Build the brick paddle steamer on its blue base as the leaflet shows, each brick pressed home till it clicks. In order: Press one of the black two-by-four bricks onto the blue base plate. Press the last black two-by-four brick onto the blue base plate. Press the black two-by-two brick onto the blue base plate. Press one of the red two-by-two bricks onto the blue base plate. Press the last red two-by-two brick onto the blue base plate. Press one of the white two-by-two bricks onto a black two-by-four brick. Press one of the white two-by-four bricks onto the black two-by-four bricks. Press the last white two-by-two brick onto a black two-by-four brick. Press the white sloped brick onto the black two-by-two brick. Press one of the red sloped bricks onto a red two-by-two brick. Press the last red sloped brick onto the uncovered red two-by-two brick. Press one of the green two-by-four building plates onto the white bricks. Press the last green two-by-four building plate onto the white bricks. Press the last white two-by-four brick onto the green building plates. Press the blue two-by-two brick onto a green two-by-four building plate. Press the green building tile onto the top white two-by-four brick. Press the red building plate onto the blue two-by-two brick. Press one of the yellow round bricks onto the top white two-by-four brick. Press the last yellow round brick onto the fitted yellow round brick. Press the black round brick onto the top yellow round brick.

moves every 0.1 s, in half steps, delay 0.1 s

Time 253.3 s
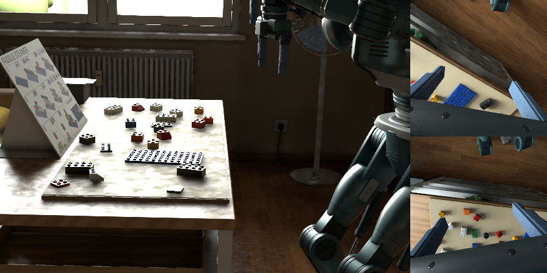C514 R547548768501600500535500406110e581492835 L547568689499600501535501406110e596531635

hold
B503501502
B511505507
B521511514
B532517521
B541522526
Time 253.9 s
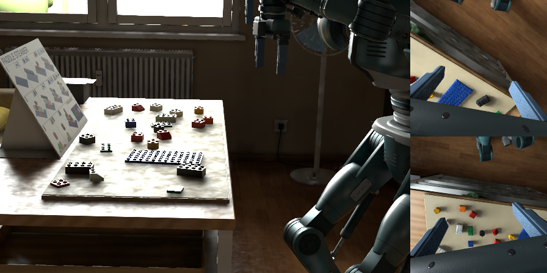C514 R542548761500600500537500407110e575492830 L544568682499600500537501407110e595531630

B549525531
B554528535
B557530537
B558532538
B558531538
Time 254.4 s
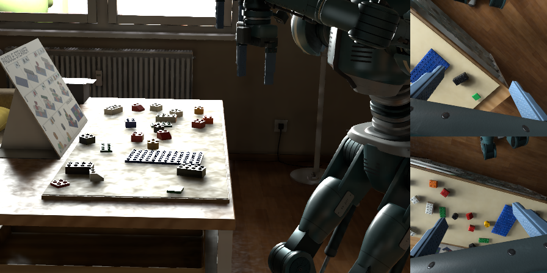C514 R520549723501600500549500413110e546492799 L532568646499600500549501413110e589531603

B555529536
B551527533
B544524529
B536519524
B526513517
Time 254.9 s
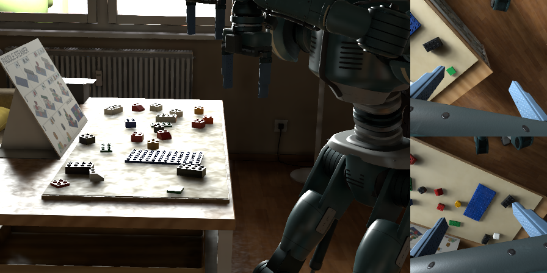C514 R503549684501600501559500419110e520492761 L525568608499600501559501419110e587531572

B515508510
hold
hold
hold
hold
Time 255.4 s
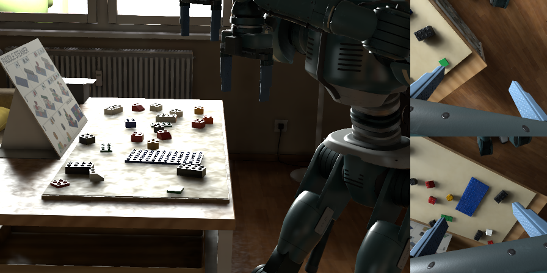C514 R501548677501600500561500421110e514492750 L525568602499600500561501421110e587531564

hold
hold
hold
hold
R496500503500502500500
R491498509497506501500
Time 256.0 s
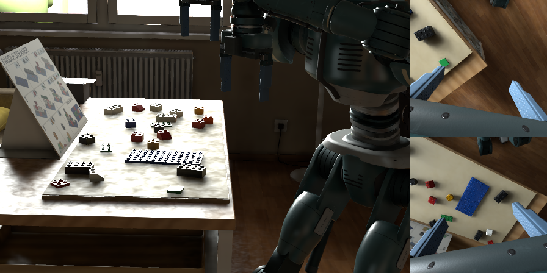C514 R501549676501600500561500421110e513492750 L524568601499600500561501421110e587531564

R484498517496512500500
R478498525495518502500
R470496532493524501500e511516535
R466498539491530500500e514520541
R463502544489534499500e512530547
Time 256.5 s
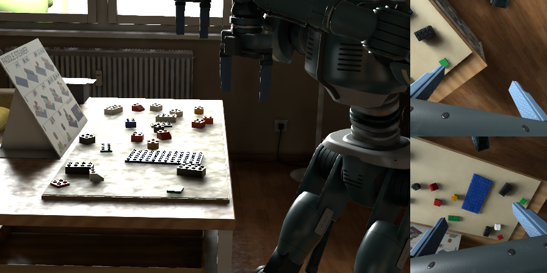C514 R495548682500600495548496412110e514495756 L524568601499600500561501421110e587531564

R461508549488538496500e509540552
R461514554487540495500e510548555
R462520555486540493500e507558556
R466528552485542490500e504568552
R468540544485542485500e499574545
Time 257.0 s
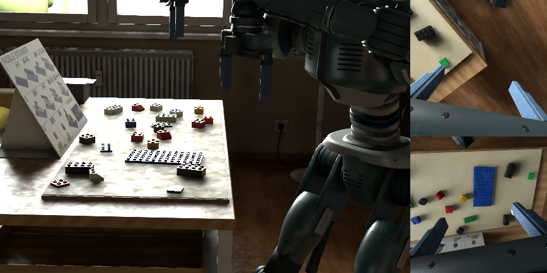C514 R485551696501599483513483402110e517507771 L524568601499600500561501421110e587531564

R473550534484540483500
R480558521486534479500
R486564506489532478500e481588515
R490568488490528477500e470594500
R498570470491522477500e464592490
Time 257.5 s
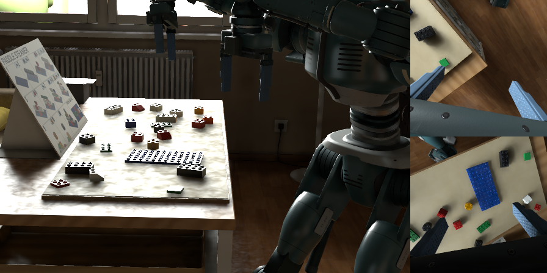C514 R479566701510594468476471407110e515529780 L524568601499600500561501421110e587531564

R504568453494516477500e461590475
R512562438498512478500e451582461
R517556425503508481500e447568445
R522546415506502485500e446554435
R528540413508498489500e446538427
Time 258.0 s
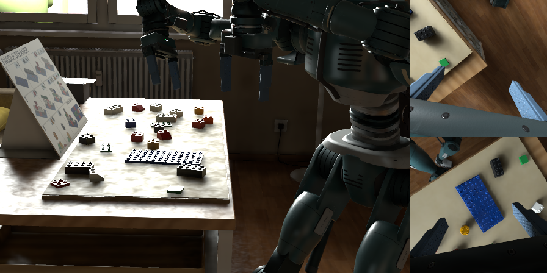C514 R482582686524590464460476412110e503552771 L524568601499600500561501421110e587531564

R532534413512496495500e449530421
R534526414513496500500e451516416
R535520419516494504500e456502416
R533514429518494509500e461486419
R532512435518494514500e467478422
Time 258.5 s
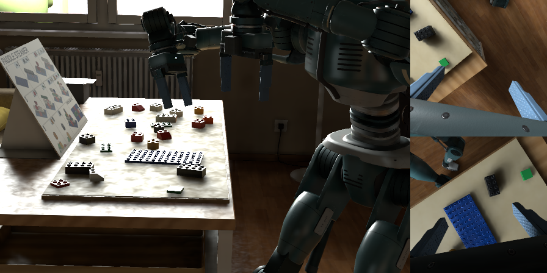C514 R490590664528593477463488408110e490558750 L524568601499600500561501421110e587531564

R527508444517494516500e473472423
R521506452516496517500e479470433
R516504461513498518500e485466438
R512502468512498520500e489468447
R509500475510498519500e493466453
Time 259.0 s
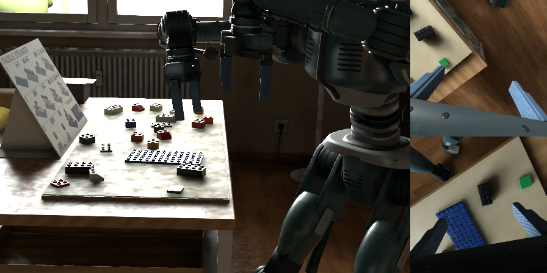C514 R496592651513599493468497405110e483551730 L524568601499600500561501421110e587531564

R506500480510498516500e495472461
R503500486507498513500e499478468
R503498490504500509500e499484479
R501498494503500506500e499488488
hold
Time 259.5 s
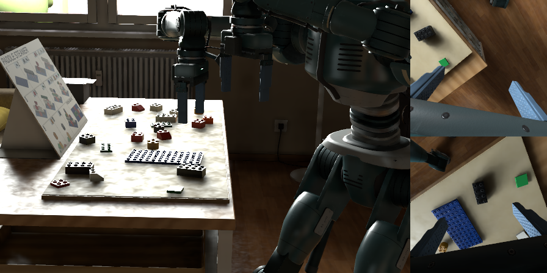C514 R497592647501600500469500405110e482544720 L524568601499600500561501421110e587531564

hold
hold
hold
R500514500500500500460
R500532500500500500460
R500552500500500500460
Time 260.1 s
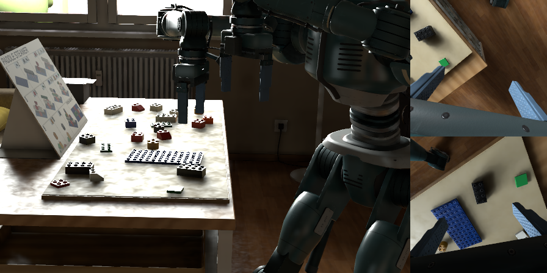C514 R497593646500600500469500405107e482544719 L524568601499600500561501421110e587531564

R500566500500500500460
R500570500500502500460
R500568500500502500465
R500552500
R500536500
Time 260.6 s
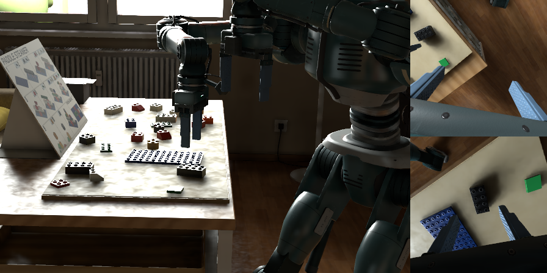C514 R497609646500600500468500405062e482551720 L524568601499600500561501421110e587531564

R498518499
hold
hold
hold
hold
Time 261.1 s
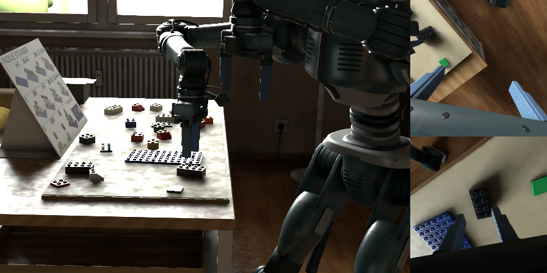C514 R497614646500600500468500405045e482554720 L524568601499600500561501421110e587531564

hold
hold
R499504488
R500506473
R502510458
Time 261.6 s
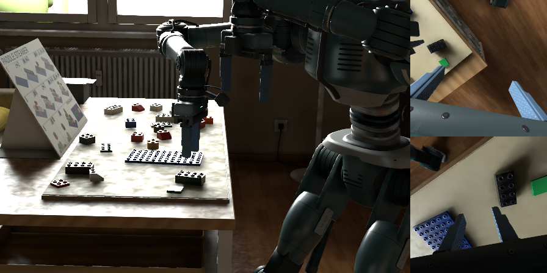C514 R497614645500600500468500405045e482554719 L524568601499600500561501421110e587531564

R501512451
R502512458
R501508469
R499504484
hold
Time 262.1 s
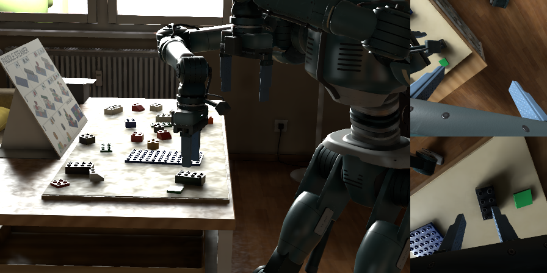C514 R498617635500600500468501405045e483556708 L524568601499600500561501421110e587531564

hold
hold
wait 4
R501500494
R500500487
R499500484500498500500
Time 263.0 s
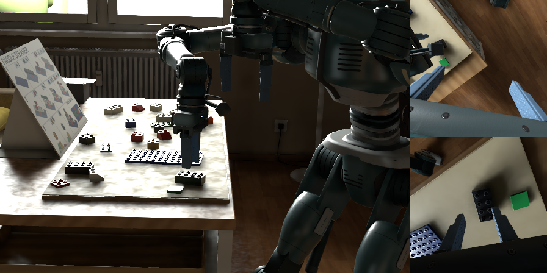C514 R498617634500600500468500405045e483556707 L524568601499600500561501421110e587531564

R499500484
hold
hold
hold
R499514497
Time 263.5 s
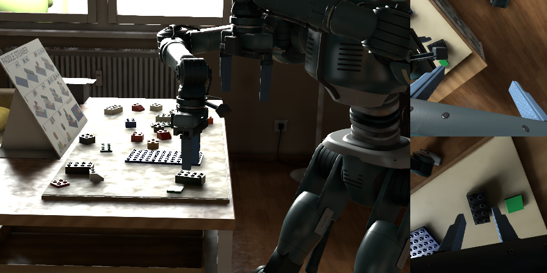C514 R498617631500600500469500405045e484556704 L524568601499600500561501421110e587531564

R499530497
R501538498
R501532498
R500520500
hold
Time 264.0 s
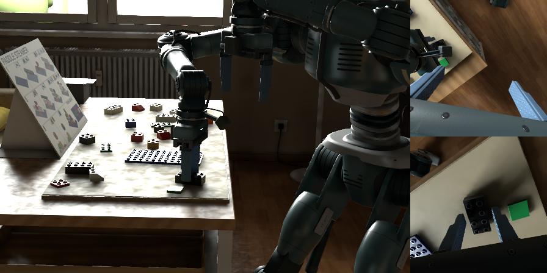C514 R498624631500600500469500405045e485559704 L524568601499600500561501421110e587531564

hold
hold
R500500500500500500460
R500500500500500500460
R500500500500500500460
hold
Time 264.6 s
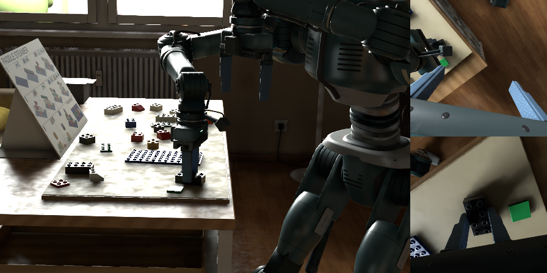C514 R498625631500600500469500405031e485560704 L524568601499600500561501421110e587531564

hold
hold
R500490500
R500472500
R500460500
R500458500
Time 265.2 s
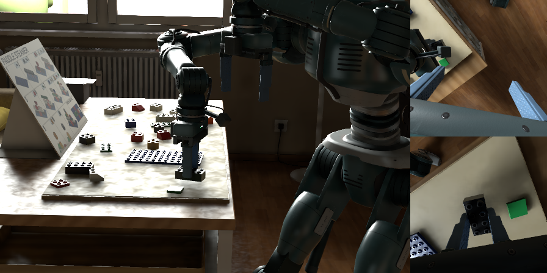C514 R497621631500600500469500405030e484558704 L524568601499600500561501421110e587531564

R500468500
R500484500
hold
hold
hold
R498500517500498500500
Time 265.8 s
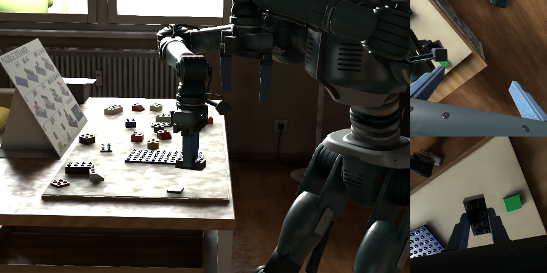C514 R497615631500600500469500405030e484555704 L524568601499600500561501421110e587531564

R496500538500496500500
R492500563500492500500
R490500580500488500500
R488500593500486500500e497486596
R489500598500486500500
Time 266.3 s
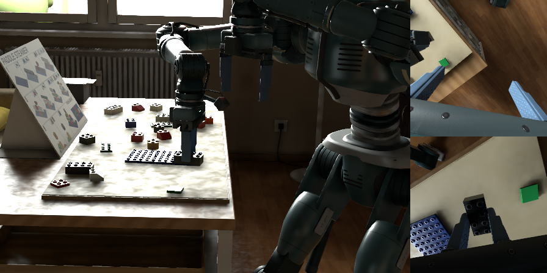C514 R496615645500600499476499403030e483554722 L524568601499600500561501421110e587531564

R488498600501486498500
R488500600501486498500
R488502596502488501500
R489506585502490501500
R493512562503492499500
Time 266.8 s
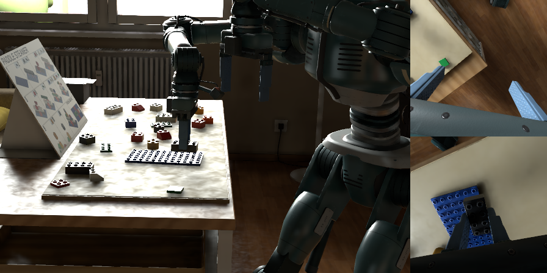C514 R493615668500600499487499401030e486552743 L524568601499600500561501421110e587531564

R495516536
R497512514500498500500
hold
hold
R500500500
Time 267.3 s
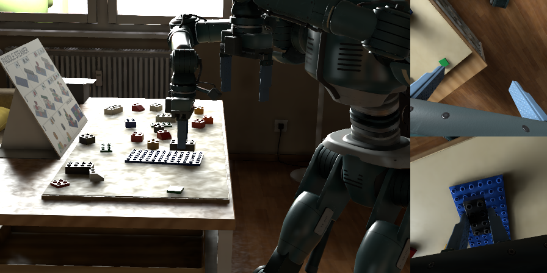C514 R491618678500600500491500400030e490552752 L524568601499600500561501421110e587531564

R501502498
R502508496
R504516493501502498500
R504520493
R503520495
R499512497
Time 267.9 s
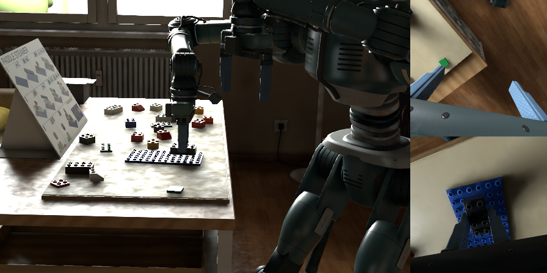C514 R492621676501600500490500401030e489553750 L524568601499600500561501421110e587531564

R498506499
hold
R500504500
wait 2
R500514500
R500522500
R500528500500500496500
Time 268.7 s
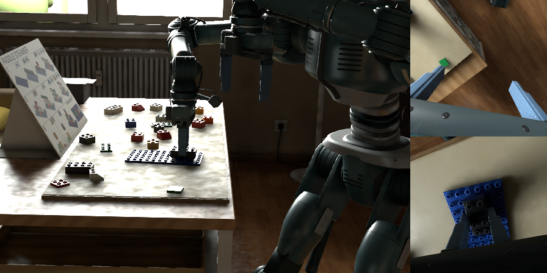C514 R492622676500600500490500400030e489554750 L524568601499600500561501421110e587531564

R500530500
R500528500498500499500
R498528499498500504500
R499526502502500505500
R499526502505500503500
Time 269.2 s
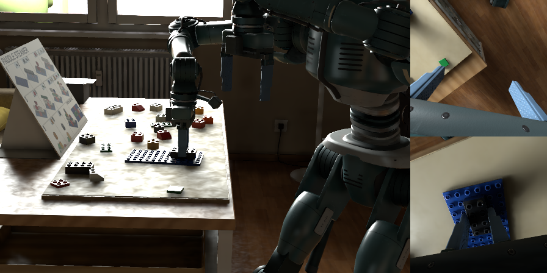C514 R492623676500600500490500400030e489554750 L525568602499600500561501421110e587531564

R499526502504500497500
R500524500499500497500
R500514500
R500502500
R500500500
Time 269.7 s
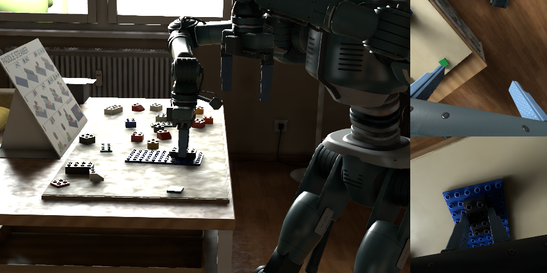C514 R492623676499600501490501400030e489554749 L525568601499600500561501421110e587531564

hold
R500500500499500497500
hold
R500502500
R500502500499500497515
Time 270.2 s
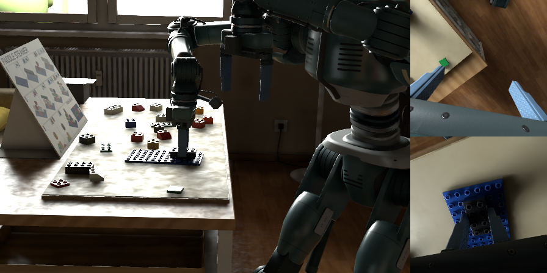C514 R492623676500600501490501400030e489554749 L524568601499600500561501421110e587531564

hold
hold
hold
R500496500
R500482500
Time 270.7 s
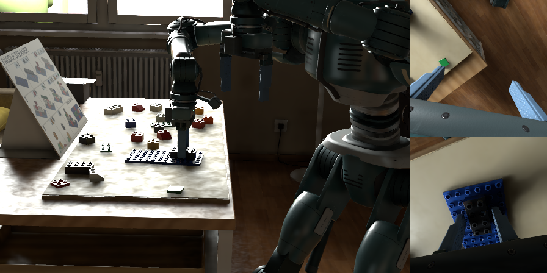C514 R492623676501600500490500400045e489554750 L524568601499600500561501421110e587531564

R495464497
R468460483
R437468469500498500500e486486470
R416480458e482490457
R407490454500498500500e481494450
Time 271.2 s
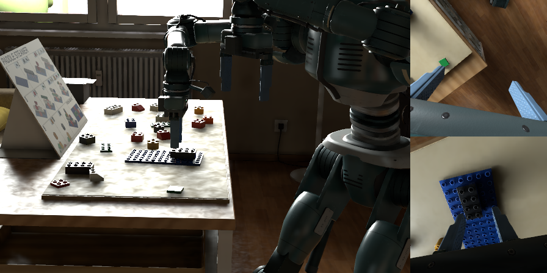C514 R485616673501600500491500400045e488552747 L524568601499600500561501421110e587531564

R405494453499496502500
R404496454
R402496453501496503500
R402498453
R403498452499496502500
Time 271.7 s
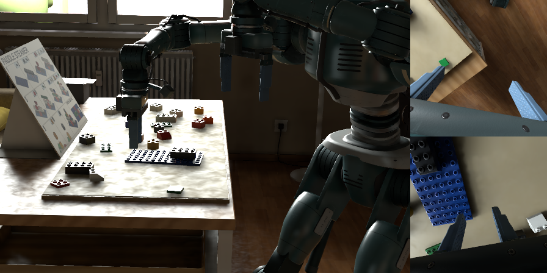C514 R460614660501600500494500400045e483551731 L524568601499600500561501421110e587531564

R404498454
R410502457499498502500
R419506460
R439514470501498503500
R458520480
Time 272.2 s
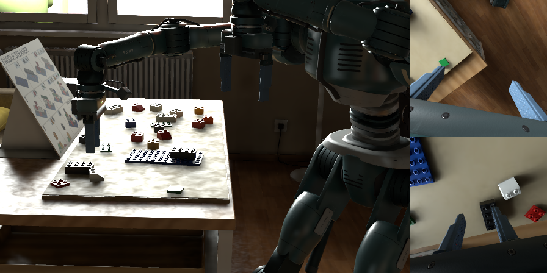C514 R436614649501600500496500400045e483552706 L524568601499600500561501421110e587531564

R478516491
R491508495499500502500
hold
hold
R501516498500498500500
